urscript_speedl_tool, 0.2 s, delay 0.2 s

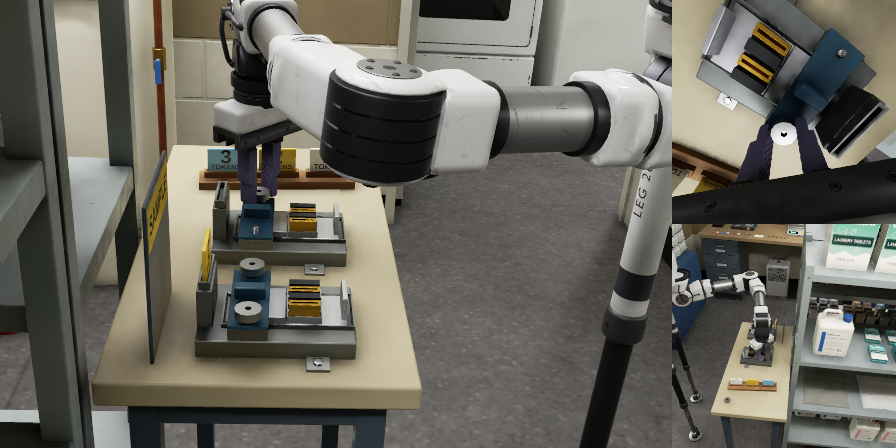R -75 457 1015, 0 100 0, -65 0 -76, 26. Base. Camera 511, 2 44 90, 100 -5 0

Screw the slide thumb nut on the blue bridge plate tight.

speedl(in_tool([0.000, 0.000, 0.000, 0.00, 0.00, 0.00]), a=5)
rq_move(172)
set_base([0.000, 0.000, 0.00])
